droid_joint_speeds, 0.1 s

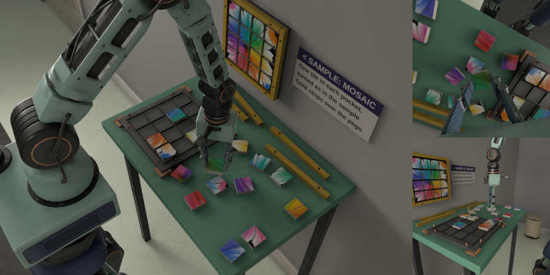R joints 10 39 5 124 -12 17 -36, 416 -40 68, 0 -1 -100, -65 76 -1, 46. Torso joints 439. Base. Camera -58 -628 1035, 39 53 -75, 80 -60 0

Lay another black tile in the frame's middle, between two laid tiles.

[-0.56, 0.04, 0.10, -0.16, -0.15, 0.13, -0.34, 0.73, -0.012, 0.000, 0.000, 0.00]
